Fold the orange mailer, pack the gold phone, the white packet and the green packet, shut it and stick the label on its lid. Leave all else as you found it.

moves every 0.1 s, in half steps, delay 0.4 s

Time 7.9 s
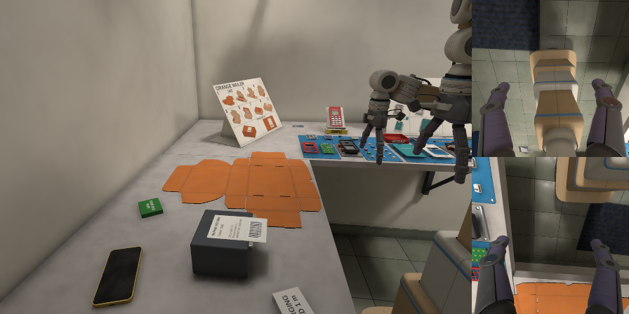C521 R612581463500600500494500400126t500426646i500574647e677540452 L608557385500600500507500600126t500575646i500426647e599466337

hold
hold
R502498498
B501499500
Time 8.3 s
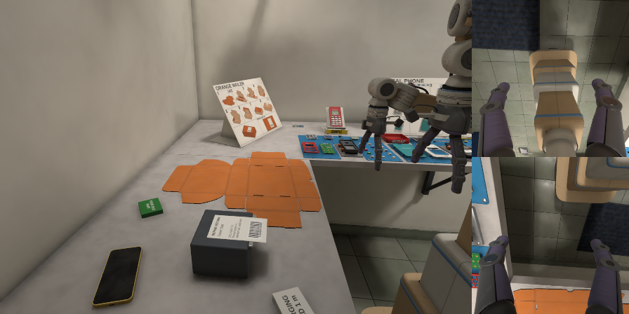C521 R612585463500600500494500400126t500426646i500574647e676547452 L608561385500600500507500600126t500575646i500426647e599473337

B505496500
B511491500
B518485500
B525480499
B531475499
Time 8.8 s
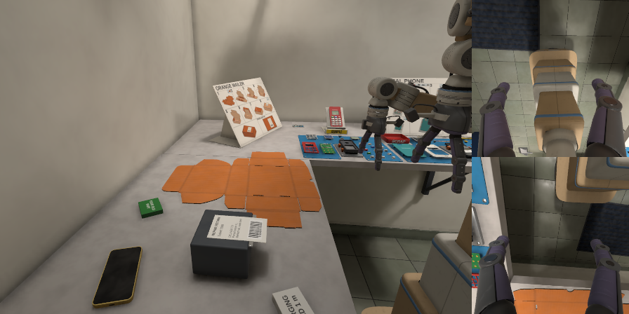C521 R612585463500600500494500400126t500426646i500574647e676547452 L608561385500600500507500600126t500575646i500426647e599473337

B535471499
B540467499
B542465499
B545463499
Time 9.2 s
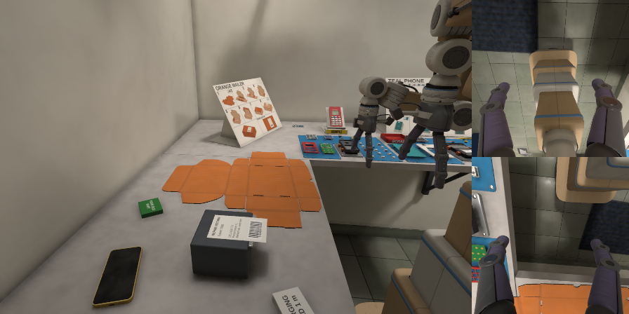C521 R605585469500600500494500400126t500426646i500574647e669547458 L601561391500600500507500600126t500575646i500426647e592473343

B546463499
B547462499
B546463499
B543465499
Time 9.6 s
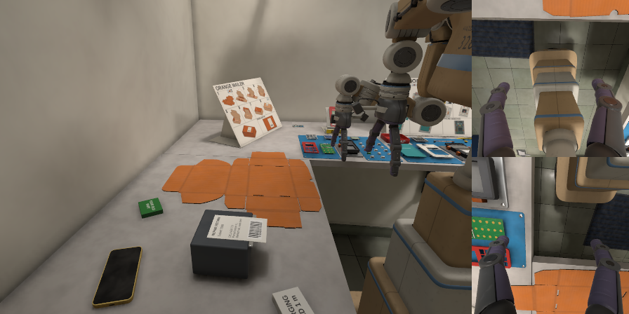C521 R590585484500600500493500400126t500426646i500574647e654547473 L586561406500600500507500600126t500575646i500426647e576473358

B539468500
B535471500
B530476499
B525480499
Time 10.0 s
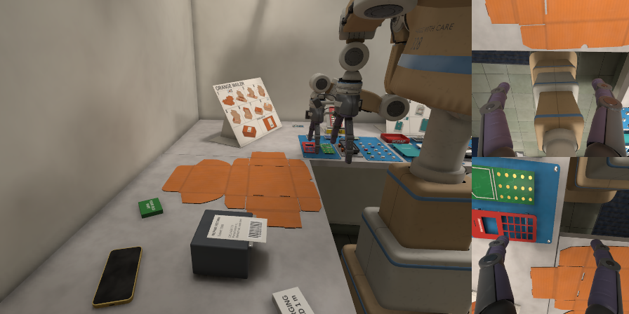C521 R572585502500600500493500400126t500426646i500574647e636547490 L567561424500600500508500600126t500575646i500426647e558473376

B518485500
B511490500
B505496500
hold
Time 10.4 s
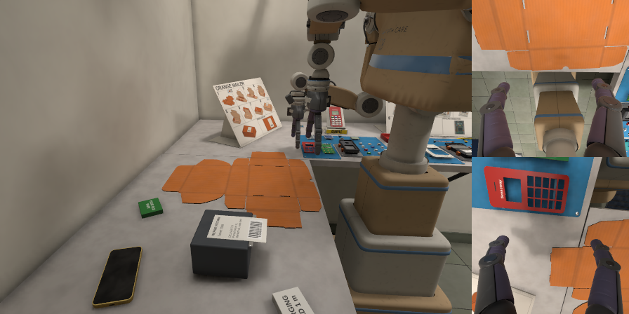C521 R558585516500600500493500400126t500426646i500574647e622547504 L553561438500600500508500600126t500575646i500426647e543473389

hold
hold
hold
hold
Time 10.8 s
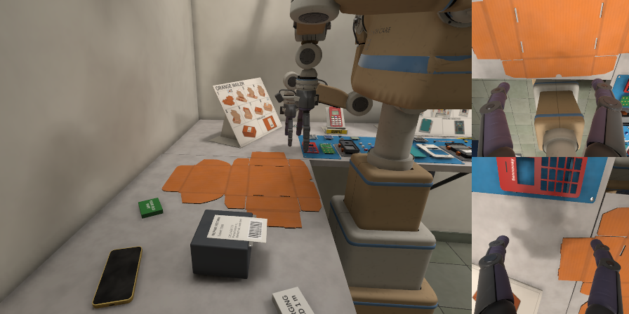C521 R553585521500600500493500400126t500426646i500574647e617547509 L548561443500600500508500600126t500575646i500426647e538473394

hold
hold
hold
hold
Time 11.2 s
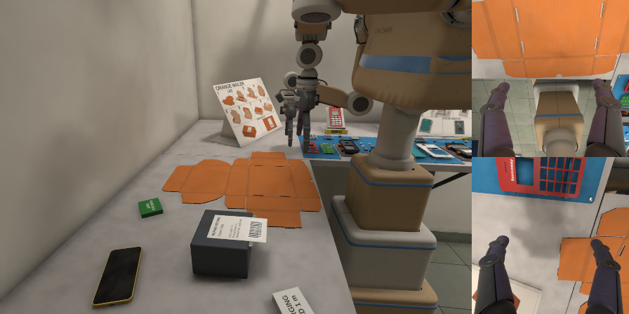C521 R553585520500600500493500400126t500426646i500574647e616547509 L548561442500600500508500600126t500575646i500426647e538473395

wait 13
R495496485504494509500t500505500i500494500 L493502495502486500500t500495500i500506500e495496493
R487494471509486518500t500512500i500488500 L483508493506468501500t500488500i500512500e495492483
R482492458512480525500i500489500 L474512489508452501500t500488500i500512500e492486476
R475492448514474531500t500510499i500490499 L468514488510442502500t500490500i500510500e493496472
R472492444516472536500t500507500i500489500 L465516489510436502500t500494500i500504500
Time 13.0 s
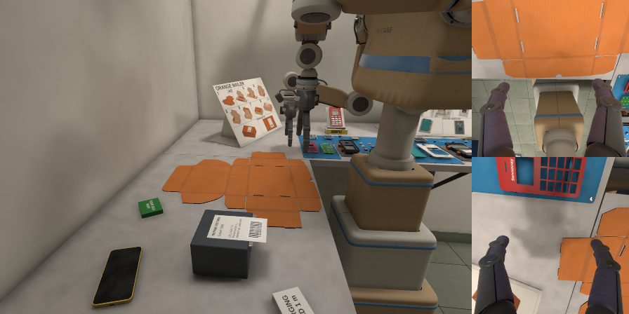C521 R553585520500600500493500400126t500426646i500574647e616547509 L548561442500600500508500600126t500575646i500426647e538473395

R470492441513472537500t500506500i500489500 L463518491510434502500t500499500i500501500
R469492439513470537500t500505500i500488500 L461520491510434502500t500498501i500513501
R469490435513470537500t500506500i500489498e408462631 L463518489512436500500t500501500i500502500
R475494438512470535500t500507500i500489494e367444609 L465516489512436500500t500495501i500510501
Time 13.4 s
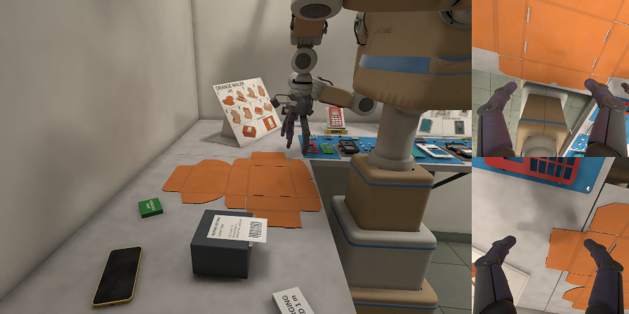C521 R548584513483598508506509401106t500438646i500561647e622547514 L543564441499600505476495597106t500562646i500439647e537471390

R480498445511472530500t500508500i500491493e346430562 L467514490510440500500t500499499i500496499
R482498446511472529500t500508499i500494493 L468516488511442498500i500496499
R480498443511470527500t500508496i500497495 L466516487513440498500
R486500436513464519500t500508492 L465516489515438497500
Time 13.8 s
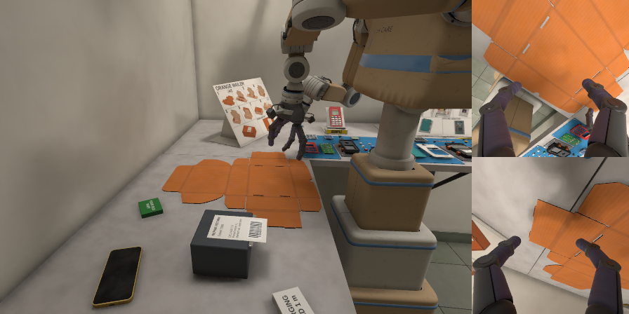C521 R541583500455588512522525406085t500446646i500547646e612541540 L534568439495599511433489573095t500559647i500447648e536477383

R496498426512458510500t500505496i500498499 L465518489515438497500
R511500421511458498500t500505503i500491498 L465518489515438495500
R523500421507458487500t500499501i500501500 L465516491517436495500
R531502422504458478500t500503498i500499500 L465516491517438495500
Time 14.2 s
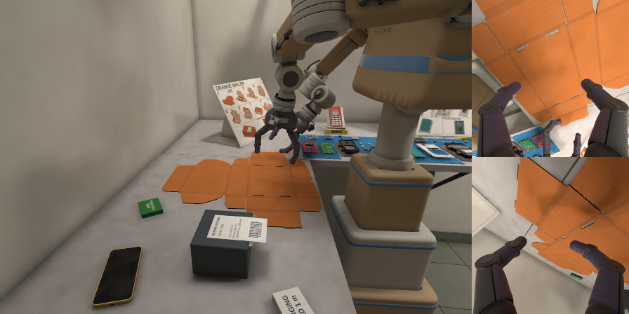C521 R536582488434575507534539414065t500456645i500537638e578525545 L526572437490598515408485536097t500558646i500444647e536483378

R535502421505458474500t500506497i500495499 L465518489518438493500
R537502422505460474500t500501496i500503500 L469518490516442493500
R537500422505460474500t500499497e497514442 L471514492515448495500
R535500421504460476500t500497497e473488436 L477510494513458498500
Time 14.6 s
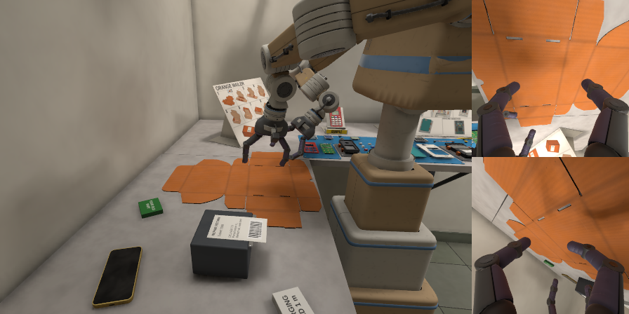C521 R537583471433574492558545432054t500462643i500532637e566520534 L518576436486597521401488488098t500558646i500443647e537489372

R535502421505460474500e467476439 L483508495509468498500
R534502427504462476500e464466442 L493504497504480499500
R530500437504466478500e471468448
R524500450503474482500e484480456 L502496502
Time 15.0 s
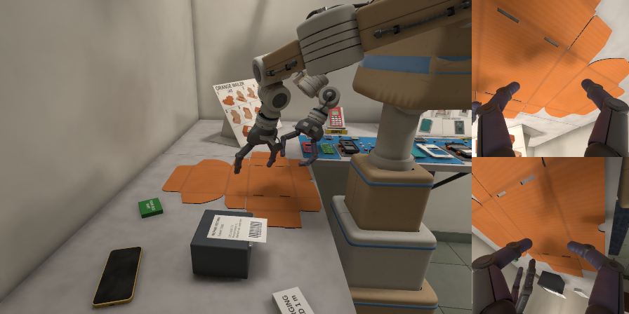C521 R545584454453585478583534455054t500464638i500534637e569526524 L511581434481595525415497447098t500558646i500443647e539496368

R518498461502480488500
R512498478499488494500
hold
hold
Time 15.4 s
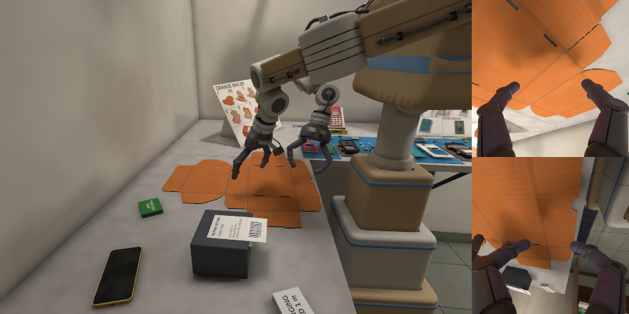C521 R553586438476593471596520481058t500462637i500537637e563520511 L508582433478594525425500434098t500558646i500443647e539498367

hold
hold
hold
R504496503 L504494501
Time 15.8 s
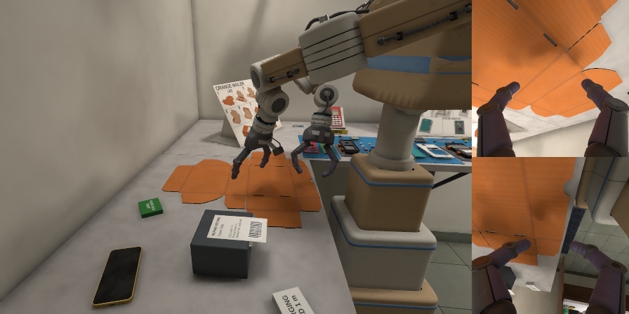C521 R555586432484594470599514491058t500462637i500537637e562519507 L508582433478594525425500434098t500558646i500443647e539498367

hold
hold
hold
R498530500502500498500 L502528500
R496556497 L502558500
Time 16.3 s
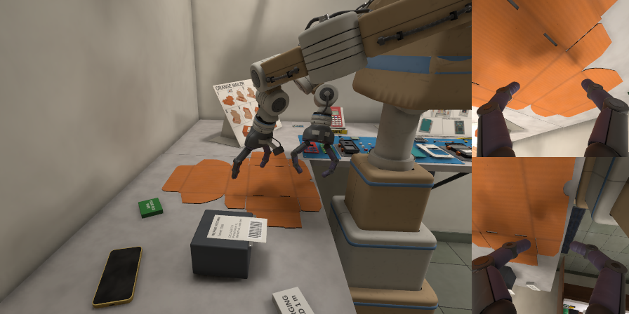C521 R555586433484594470599514491058t500462637i500537637e562519507 L508582433478594525425500434098t500558646i500443647e539498367

R498544500 L502562500
R500516502 L502546500502500500500
R502514502 L504540499
R500522502499500504500 L507536495
R487514502501502516500 L505522495
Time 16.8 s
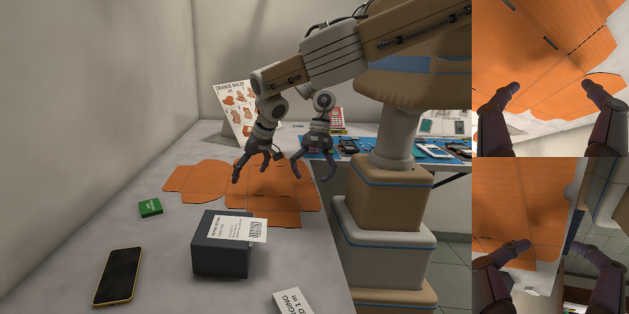C521 R555592432485594471599513491058t500462637i500537637e563521507 L508588433478594525424500434098t500558646i500443647e541501368

R475498503503504529500 L507520495
R477488504501506537500 L510524492i500500501
R485488503501508537500i500493500 L514526490
R493488503502508535500i500487500 L516528489496502497500t500499501
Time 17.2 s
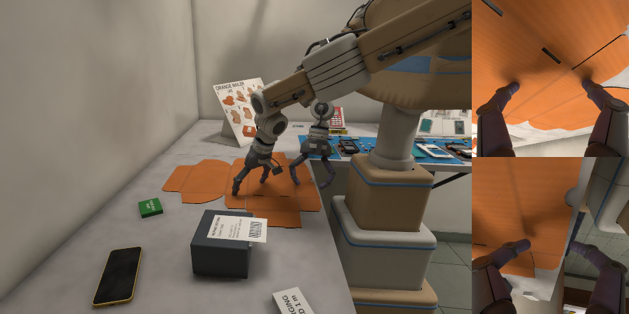C521 R555597433484594471599514491058t500462637i500537637e565522508 L508596433478594527424501435099t500558646i500442646e543506369

R495486503502506533500i500483501 L517528487i500499502
R493486503502504523500i500480500
R491486502501504514500i500477500 Lt500497502
R492486500i500473498 Lt500496501i500497501
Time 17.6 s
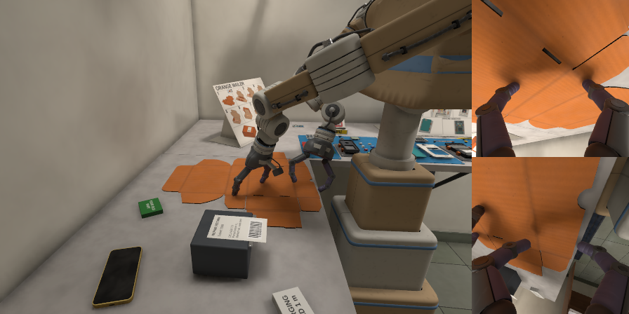C521 R551595433463589472593535488070t500462637i500549636e566523508 L508596434477593527424501434099t500559645i500443646e543506369

R490484500i500470497 Lt500496501i500497501
R488484500i500467495 Lt500496501
R496484499i500487498 Lt500496501i500497501
R502482498i500507501 Lt500496501i500497501
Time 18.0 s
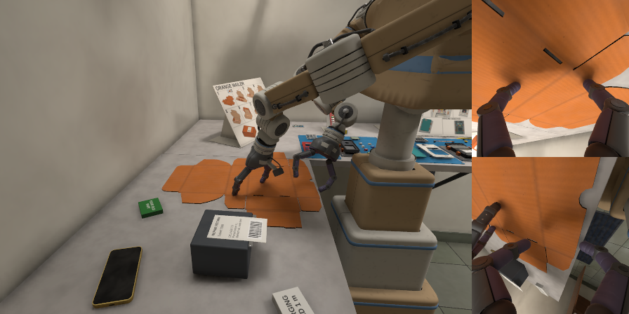C521 R552593433450582474586548486073t500462637i500552638e566523507 L508596434477593528424501435099t500560646i500444646e543506368

R500478498500500500500i500513502
R496474499501498494500 Lt500496501
R488470500500498490500i500506501 L514528488i500497501
R477472502499498486500 L514528490
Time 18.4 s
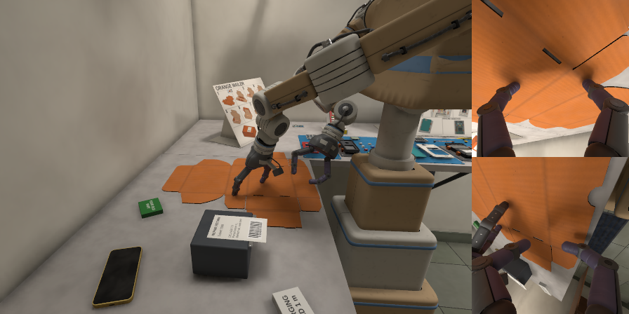C521 R550590434448582475585550485044t500462637i500523635e566524508 L508596433477593528424501435099t500559646i500443646e543506368

R475474501499498484500 L512528490t500496501
R494476499501498486500 Li500497501
R518480501500498490500 L512528492t500496501
R530496526e538530501 L511528494
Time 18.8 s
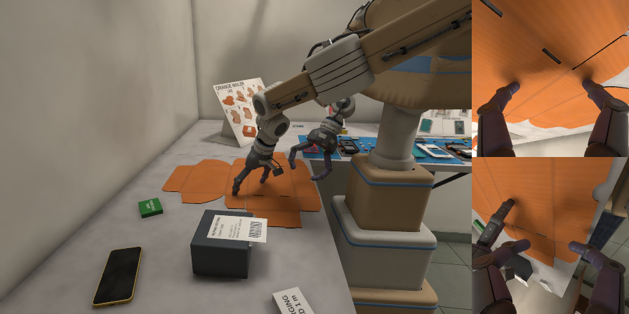C521 R549585433452584474587546486056t500462637i500535637e570528509 L508596433477593528424501435099t500559646i500443647e543506368

R526512554e533526543 L509526494
R525520570501502504500 L509524496
R525522570e514504588 L509522498i500499501
R526524568501500504500e506492597 L509522498
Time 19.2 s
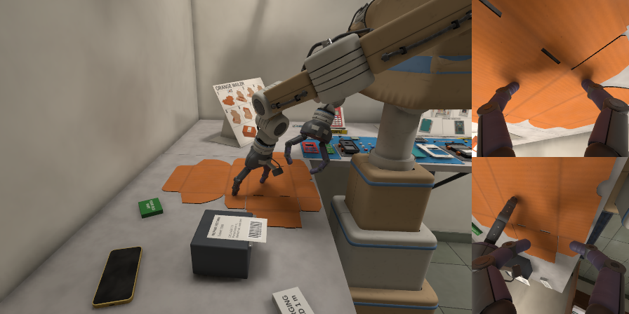C521 R548581434461588473592537488057t500462637i500537638e575532506 L508596433477593527424501435099t500558646i500442647e543506368

R525524562
R519538538 Lt500498502i500500501
R507552516
R480538506 Lt500499501
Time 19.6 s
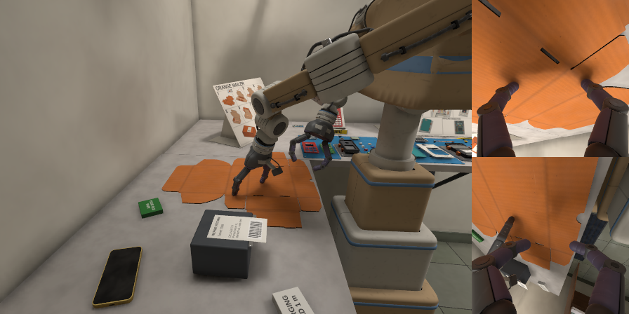C521 R553584447459587473591538487057t500462637i500537638e581536519 L508596433477594527424500435099t500557646i500441647e543506369

R463510503498500500500
R463484501 Lt500496500i500507501
R467470502 Lt500492500i500512501
R476476499i500488499 L507522497t500491500i500514501
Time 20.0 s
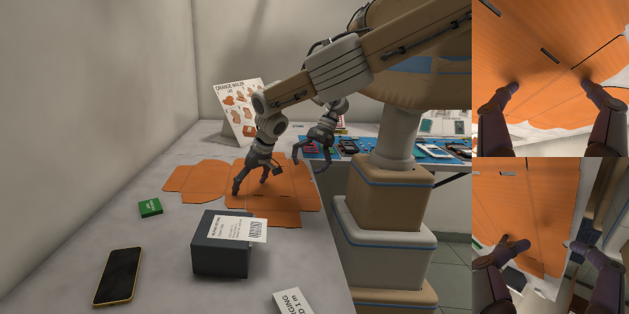C521 R557593455458587474591540488057t500462637i500537638e573527533 L508596433477594526424500434099t500557647i500441647e543506369

R486488499i500482498 Lt500492501i500511502
Ri500478498 Lt500494501i500509501
Ri500475497 Lt500495501i500507501
R489492496i500473496 Lt500497501i500504501
